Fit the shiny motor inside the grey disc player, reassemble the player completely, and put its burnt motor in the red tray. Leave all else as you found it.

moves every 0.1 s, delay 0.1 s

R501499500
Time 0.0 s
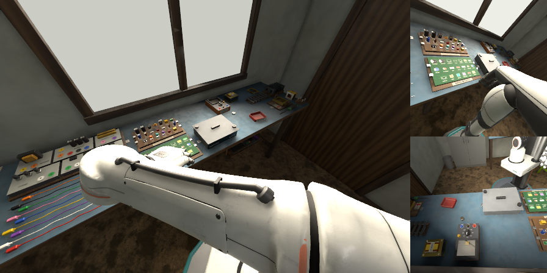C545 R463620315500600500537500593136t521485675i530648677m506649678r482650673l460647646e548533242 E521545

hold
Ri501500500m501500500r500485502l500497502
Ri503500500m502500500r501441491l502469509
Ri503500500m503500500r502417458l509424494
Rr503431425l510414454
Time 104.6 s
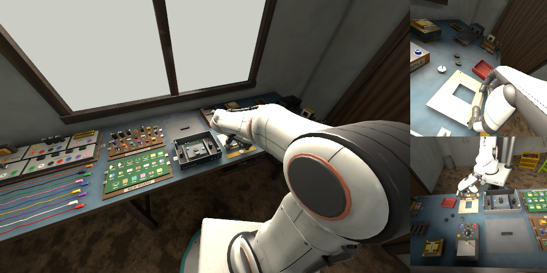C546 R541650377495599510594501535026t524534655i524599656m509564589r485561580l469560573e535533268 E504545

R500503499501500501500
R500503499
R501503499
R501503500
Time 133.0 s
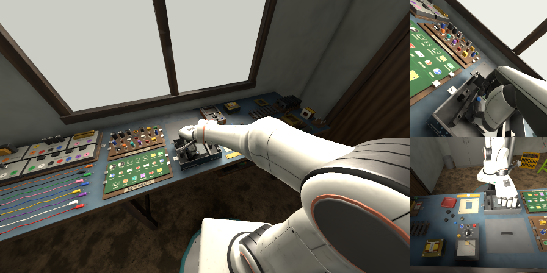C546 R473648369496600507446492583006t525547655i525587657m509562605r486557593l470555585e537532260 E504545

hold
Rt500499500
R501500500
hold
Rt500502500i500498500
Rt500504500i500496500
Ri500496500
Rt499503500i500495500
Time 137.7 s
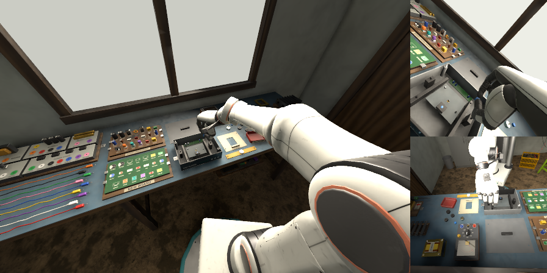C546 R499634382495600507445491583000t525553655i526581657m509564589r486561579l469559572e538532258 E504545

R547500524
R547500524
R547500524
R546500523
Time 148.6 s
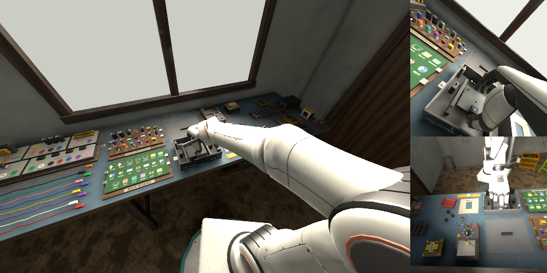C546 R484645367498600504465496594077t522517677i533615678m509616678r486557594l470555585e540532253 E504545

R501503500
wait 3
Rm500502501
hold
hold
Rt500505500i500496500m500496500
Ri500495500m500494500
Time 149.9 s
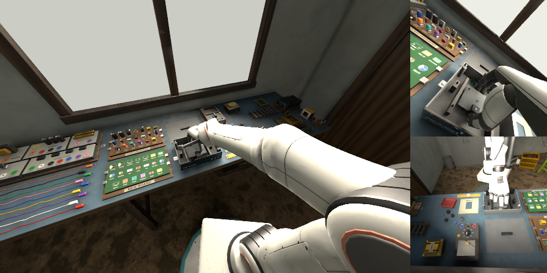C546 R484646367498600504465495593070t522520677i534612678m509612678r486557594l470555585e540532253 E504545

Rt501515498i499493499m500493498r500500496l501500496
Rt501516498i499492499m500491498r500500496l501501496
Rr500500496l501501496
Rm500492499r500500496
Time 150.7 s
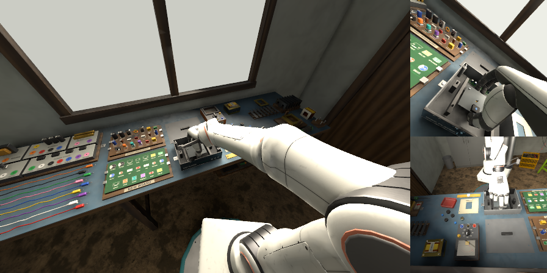C546 R484646367498600504465496593067t521522676i533610678m509611678r486558584l470558575e540532253 E504545

R500489499
R500486499
R501484500r500502499l500501499
R500482502
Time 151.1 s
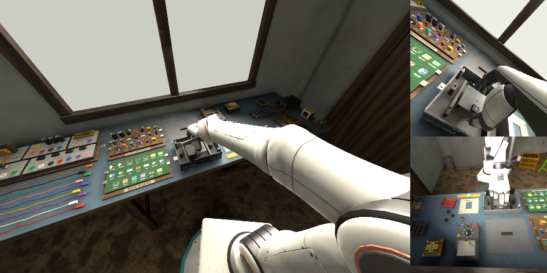C546 R484641367498600504465495593067t521522676i533610678m509611678r486558581l469559573e541533251 E504545

R499480505
R496480510r499502499
R493484516
R491488523
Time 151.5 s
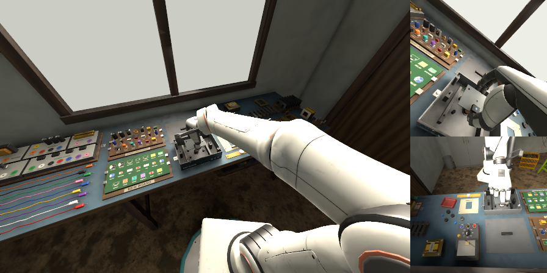C546 R483633370498600504465495593067t521522676i533610678m509611678r486561580l469559572e541533251 E504545

R489491528500499500500
R488494530
R487496533
R486497537
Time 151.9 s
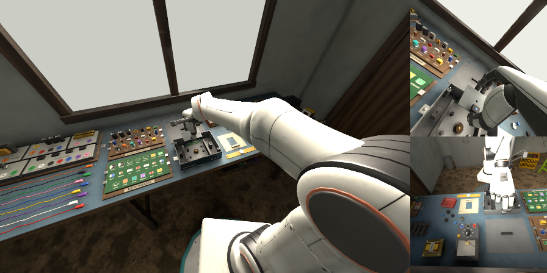C546 R477630383499600503464496593067t521522676i533610678m509611678r486561580l469559572e536532261 E504545

R484499539
R483501541
R483505542
R484510540502499500500
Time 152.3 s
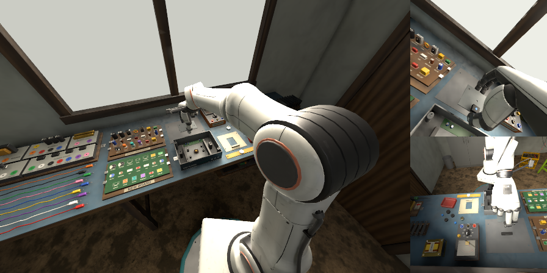C546 R470630400499600503464497593067t521522676i533610678m509611678r486561580l469559572e529535278 E504545

R487516535
R491520525502500501500
R495523515
R498521507
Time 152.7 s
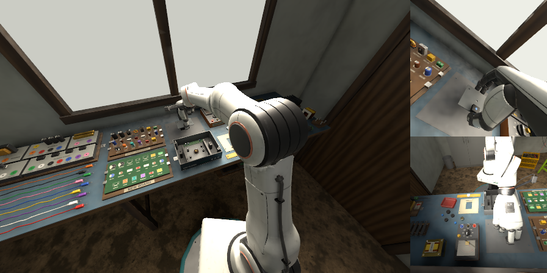C546 R464638414499600503463497593067t521522676i533610678m509611678r486561580l469559572e523542293 E504545

R500517502
R501511500
hold
hold
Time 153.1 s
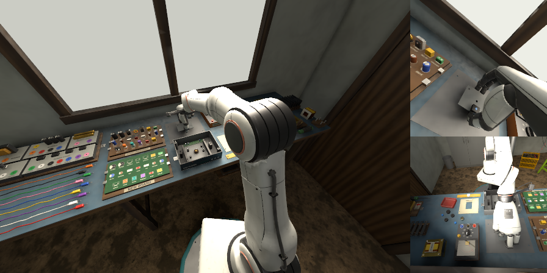C546 R464645415499600504463496593067t521522676i533610678m509611678r486561580l469559572e521544297 E504545

Rt502516498
hold
hold
hold
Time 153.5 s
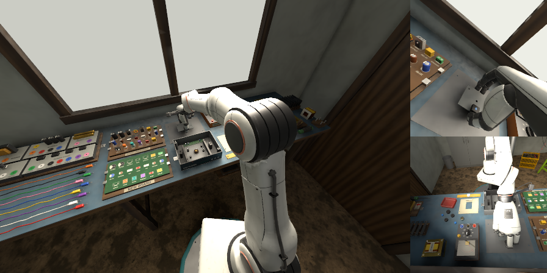C546 R464645415499600504463496593067t522522676i533610678m509610678r486561580l469559572e521544296 E504545

R500498498
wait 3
R501499499
R501500499
R501501500
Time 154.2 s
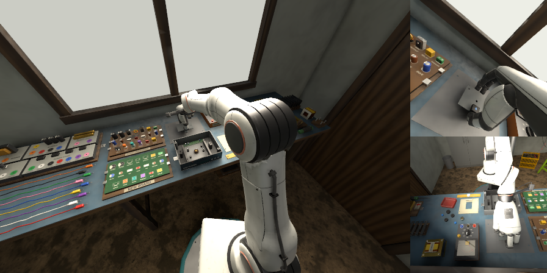C546 R464645415499600504463495593067t522522676i533610678m509610678r486561580l469559572e521544296 E504545

R501502500
R501501499
R501501499
R501498499
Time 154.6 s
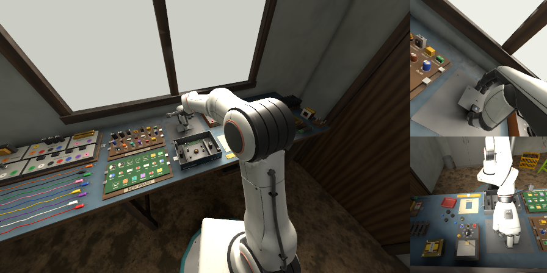C546 R464646415499600504463496593067t522522676i533610678m509610678r486561580l469559572e521544297 E504545

hold
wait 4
Rt500509499i500496499m500496499
R501498499t500502500i500499500m500499500
Rt500499500i500501500m500501500
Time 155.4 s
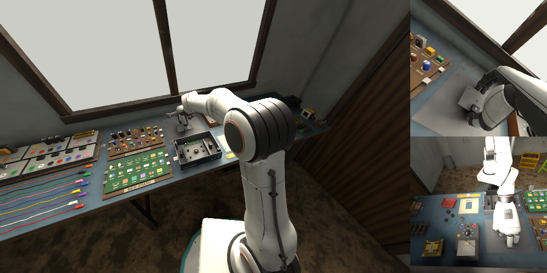C546 R464646415499600504463496593067t522522676i534611678m509611678r486561580l469559572e521544297 E504545

R501497499t500499500i500502500m500501500
R501491499t500498500i500502500m500502500
R501483499t500498500i500503500m500503500
R502474497t500497500m500503500r500500501l500500501
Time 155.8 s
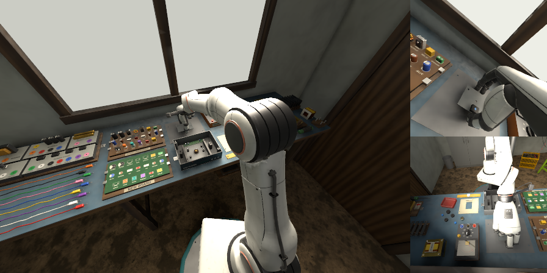C546 R464645415498600504463495593071t522520677i534613678m509612678r486561580l469559572e521543296 E504545

R504470493499500500500r500500504l500499502
R509470481m500501500r500499506l501497507
R516476469499500500500t499500500r501495507l501498505
R520483461r500497508l501498507
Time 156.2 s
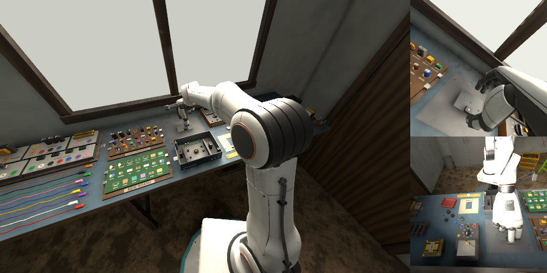C546 R466633412498600504463496593076t522517677i534615678m509615678r486561583l469558575e524540290 E504545

R522491458498500499500r500498506l501499506
R523497456r500501505l501498504
R523499456498500499500r500500503l501500502
R523501455497500499500l500500501
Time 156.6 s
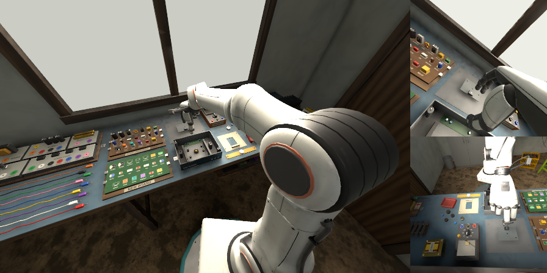C546 R475628394499600503463496593076t521517677i534615678m509615678r486557592l470555583e531534273 E504545

R522503456l500500501
R520507460
R518511466498500499500
R513517475
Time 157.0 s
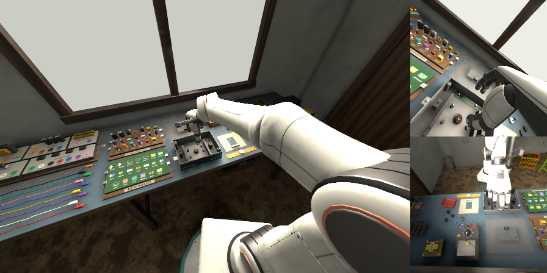C546 R484630376499600502464497593076t521517677i534615678m509615678r486557594l469555584e539532255 E504545

R509520483498500499500
R505518492
R502514497
R500508500499500500500
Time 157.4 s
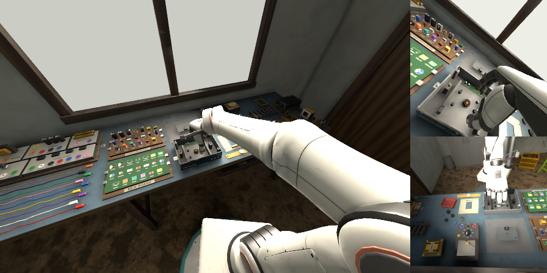C546 R488637368500600501464499593076t521517677i534615678m509615678r486557594l469555584e541533251 E504545

hold
hold
R501499499
hold
hold
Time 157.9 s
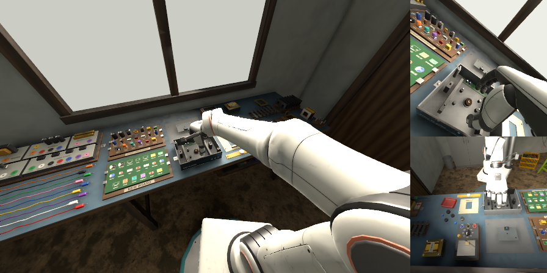C546 R488639368500600500464500593076t521517677i534615678m509615678r486557594l469555584e540532252 E504545

hold
hold
hold
R501500500
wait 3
R496503498t500506500i500495500m500494500
R491507497t500511500i500489500m500489500
R491510497t500512500i500488500m500488500
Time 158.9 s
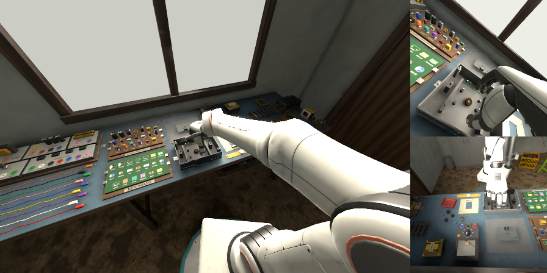C546 R487640368500600500464500593074t521519677i534614678m509614678r486557594l469555584e540532252 E504545

R495510497t500511500i500488500m500488500
R498509498t500509500i500489500m500488500
R500508499t500509500i500496500m500495500
R501506500t500503500i500496500m500496500
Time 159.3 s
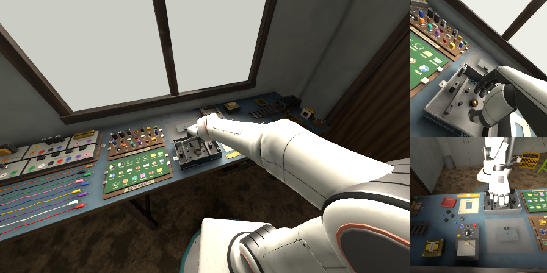C546 R484644367500600500464500593044t521533677i534598678m509598678r486557594l469555584e539532255 E504545

R501504500t500503500
Rt500503499m500497499
Rt501515496i499493498m499492497r500500497l501501497
Rt502525493i498488497m499488496r500500496l501501496
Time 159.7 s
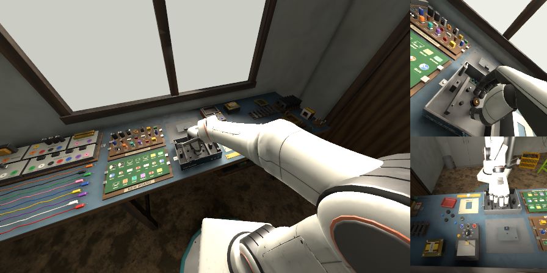C546 R484646367500600500464500593035t521538677i534594678m509594678r486557594l469555584e539532256 E504545

Rr500500496
Rt499490503i501506502m500507503r500500503l500500503
Rt499487504i502508503m501508503r500500503l500500503
Rt498486503i502509502m501509502r500500503
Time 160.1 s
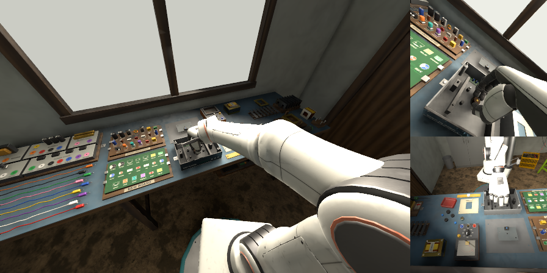C546 R484647367500600500464500593023t522545675i533590677m508590677r486557592l470556583e539532256 E504545

Rt499497500i500496500m500496500l500500501
Rt500501500i500493500m500494500
hold
Ri500494500m500494500
